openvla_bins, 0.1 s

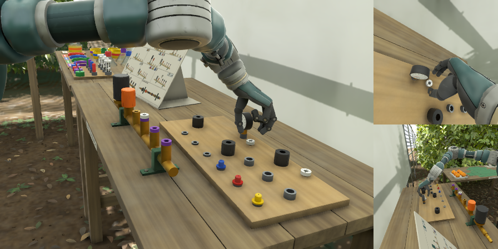R 173 10 880, -4 94 34, 99 0 13, 42, tips 15 18 124, 24 75 125, 7 75 125, -10 40 66, -21 39 60. Base. Camera 369, 4 -94 -34

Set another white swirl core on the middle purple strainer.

128 133 130 128 128 128 89 128 128 128 128 127 128 128 127 128 128 128 128 128 128 128 128 128 128
